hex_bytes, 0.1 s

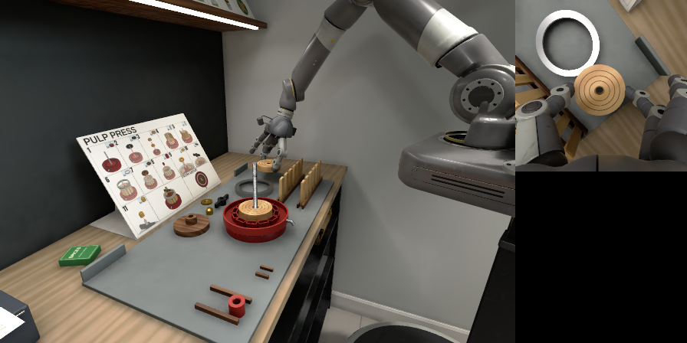R 39 347 1030, -32 94 -12, -37 0 93, 84, tips 0 -57 176, 30 115 164, 0 50 178, -30 114 165. Base. Camera 429, -1 35 94, 100 2 0

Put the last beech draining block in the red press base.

8CF71079882F8067988BF8008008008007E280F8008008008007E2810800800800
